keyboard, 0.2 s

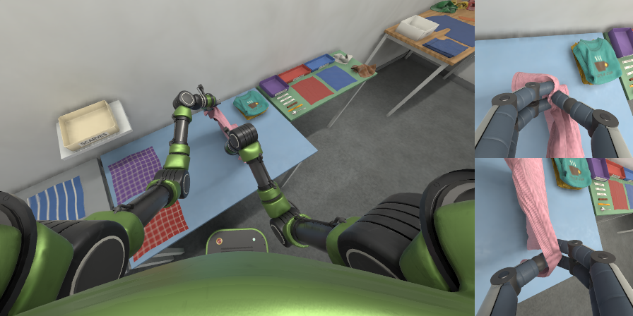R 20 665 440, 25 76 60, 78 -52 35, 0, tips 0 -4 141, 12 7 145, -12 8 145. L -132 665 681, 11 80 59, 95 -26 18, 0, tips 0 5 141, 12 -7 145, -12 -7 144. Base. Camera 1693, 0 88 48, 100 0 0

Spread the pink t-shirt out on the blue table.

R> a20 f18 s12 k1 e1 L> a19 f19 s12 i1 e1 j1
